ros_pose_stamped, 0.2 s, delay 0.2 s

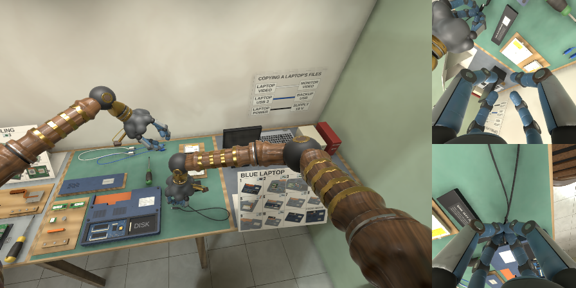R 563 171 83, 0 12 -99, -56 82 10, 6, tips 0 -12 177, 11 0 177, 2 13 178, -13 -2 178. L 733 249 311, 11 -52 -85, 1 85 -52, 44, tips 0 31 179, 32 0 179, 0 -32 179, -32 0 179. Base. Camera 118 6 952, 68 0 -73, 0 -100 0
right_pose: {position: {x: 0.5625, y: 0.1709, z: 0.0832}, orientation: {x: -0.291, y: 0.955, z: 0.057, w: 0.018}}
right_gripper: {position: 0.0060}
right_thumb: {thumb_x: 0.0000, thumb_y: -0.0123, thumb_z: 0.1771}
right_index: {index_x: 0.0110, index_y: 0.0000, index_z: 0.1767}
right_middle: {middle_x: 0.0015, middle_y: 0.0133, middle_z: 0.1779}
right_ring: {ring_x: -0.0133, ring_y: -0.0016, ring_z: 0.1779}
left_pose: {position: {x: 0.7329, y: 0.2487, z: 0.3108}, orientation: {x: -0.012, y: 0.961, z: -0.272, w: 0.053}}
left_gripper: {position: 0.0436}
left_thumb: {thumb_x: 0.0000, thumb_y: 0.0314, thumb_z: 0.1787}
left_index: {index_x: 0.0318, index_y: 0.0001, index_z: 0.1788}
left_middle: {middle_x: 0.0000, middle_y: -0.0318, middle_z: 0.1787}
left_ring: {ring_x: -0.0318, ring_y: 0.0000, ring_z: 0.1787}
base: {forward: 0.0000, left: 0.0000, turn_left: 0.000}

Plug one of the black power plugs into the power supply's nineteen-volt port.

right_pose: {position: {x: 0.6663, y: 0.1458, z: 0.1294}, orientation: {x: -0.336, y: 0.922, z: 0.180, w: 0.066}}
right_gripper: {position: 0.0000}
right_thumb: {thumb_x: 0.0000, thumb_y: -0.0097, thumb_z: 0.1757}
right_index: {index_x: 0.0069, index_y: 0.0000, index_z: 0.1743}
right_middle: {middle_x: -0.0004, middle_y: 0.0066, middle_z: 0.1744}
right_ring: {ring_x: -0.0066, ring_y: 0.0004, ring_z: 0.1745}
left_pose: {position: {x: 0.7415, y: 0.2377, z: 0.2559}, orientation: {x: -0.019, y: 0.917, z: -0.397, w: 0.042}}
left_gripper: {position: 0.0438}
left_thumb: {thumb_x: 0.0000, thumb_y: 0.0315, thumb_z: 0.1787}
left_index: {index_x: 0.0312, index_y: 0.0001, index_z: 0.1789}
left_middle: {middle_x: 0.0000, middle_y: -0.0312, middle_z: 0.1787}
left_ring: {ring_x: -0.0316, ring_y: 0.0000, ring_z: 0.1787}
base: {forward: 0.0000, left: -0.0001, turn_left: 0.000}
